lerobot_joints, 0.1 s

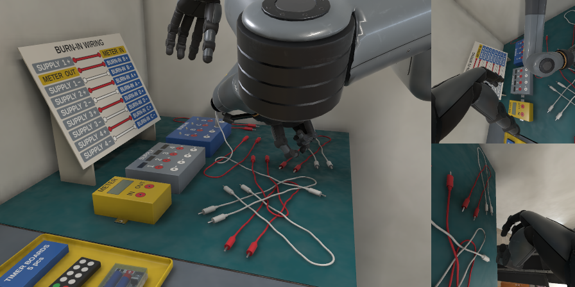R joints 69 42 -97 93 -69 101 -2, 291 -101 82, -49 20 -85, -56 -82 13, 7, tips 17 30 107, 25 63 109, 6 44 75, -13 40 66. L joints 51 56 -35 135 65 -87 21, 490 76 332, 12 18 -98, -62 78 7, 96, tips 17 13 122, 29 -106 123, 6 -107 125, -18 -107 121. Torso joints 703. Base. Camera 252 762 424, 26 -90 -35, -96 -28 0
{"right_j1.pos": 69.3, "right_j2.pos": 42.4, "right_j3.pos": -97.3, "right_j4.pos": 93.2, "right_j5.pos": -68.9, "right_j6.pos": 100.6, "right_j7.pos": -1.8, "right_grip.pos": 8, "right_thumb_x.pos": 17.1, "right_thumb_y.pos": 29.7, "right_thumb_z.pos": 107.1, "right_index_x.pos": 25.4, "right_index_y.pos": 63.2, "right_index_z.pos": 108.9, "right_middle_x.pos": 5.6, "right_middle_y.pos": 44.2, "right_middle_z.pos": 74.9, "right_ring_x.pos": -13.1, "right_ring_y.pos": 40.0, "right_ring_z.pos": 66.3, "left_j1.pos": 50.7, "left_j2.pos": 56.5, "left_j3.pos": -34.8, "left_j4.pos": 134.9, "left_j5.pos": 64.8, "left_j6.pos": -86.9, "left_j7.pos": 21.0, "left_grip.pos": 100, "left_thumb_x.pos": 16.9, "left_thumb_y.pos": 12.6, "left_thumb_z.pos": 122.0, "left_index_x.pos": 29.1, "left_index_y.pos": -106.0, "left_index_z.pos": 123.5, "left_middle_x.pos": 5.6, "left_middle_y.pos": -106.9, "left_middle_z.pos": 124.6, "left_ring_x.pos": -18.0, "left_ring_y.pos": -107.0, "left_ring_z.pos": 121.0, "t1.pos": 703.1, "forward.pos": 0.0, "left.pos": 0.0, "turn_left.pos": 0.0}

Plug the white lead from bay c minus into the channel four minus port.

{"right_j1.pos": 65.9, "right_j2.pos": 38.4, "right_j3.pos": -96.8, "right_j4.pos": 88.9, "right_j5.pos": -64.2, "right_j6.pos": 102.2, "right_j7.pos": -4.5, "right_grip.pos": 8, "right_thumb_x.pos": 16.5, "right_thumb_y.pos": 30.3, "right_thumb_z.pos": 107.4, "right_index_x.pos": 25.1, "right_index_y.pos": 62.8, "right_index_z.pos": 108.9, "right_middle_x.pos": 5.6, "right_middle_y.pos": 44.2, "right_middle_z.pos": 75.0, "right_ring_x.pos": -13.3, "right_ring_y.pos": 40.0, "right_ring_z.pos": 66.4, "left_j1.pos": 50.7, "left_j2.pos": 56.5, "left_j3.pos": -34.8, "left_j4.pos": 134.8, "left_j5.pos": 64.8, "left_j6.pos": -86.9, "left_j7.pos": 21.0, "left_grip.pos": 100, "left_thumb_x.pos": 16.9, "left_thumb_y.pos": 12.6, "left_thumb_z.pos": 122.0, "left_index_x.pos": 29.1, "left_index_y.pos": -106.0, "left_index_z.pos": 123.5, "left_middle_x.pos": 5.6, "left_middle_y.pos": -106.9, "left_middle_z.pos": 124.6, "left_ring_x.pos": -18.0, "left_ring_y.pos": -107.0, "left_ring_z.pos": 121.0, "t1.pos": 703.2, "forward.pos": 0.0, "left.pos": 0.0, "turn_left.pos": 0.0}
